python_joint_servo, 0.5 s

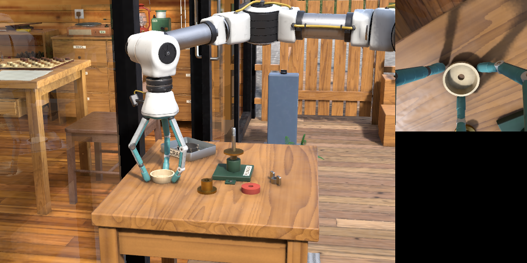R joints 100 10 -99 63 -84 84 17, 630 66 834, 0 0 -100, -81 -58 0, 59, tips 0 -36 200, 31 18 199, -31 18 199. Torso joints 260. Camera 223 1270 1296, 25 -93 -27, -97 -25 -2
arm.servo_j([1.743, 0.171, -1.728, 1.108, -1.462, 1.459, 0.304])
arm.gripper.move(0.059)
arm.move_thumb(0.000, -0.036, 0.200)
arm.move_index(0.031, 0.018, 0.199)
arm.move_middle(-0.031, 0.018, 0.199)
torso.move(0.260)

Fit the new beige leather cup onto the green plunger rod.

arm.gripper.move(0.037)
arm.move_thumb(0.000, -0.023, 0.197)
arm.move_index(0.016, 0.009, 0.196)
arm.move_middle(-0.016, 0.009, 0.196)
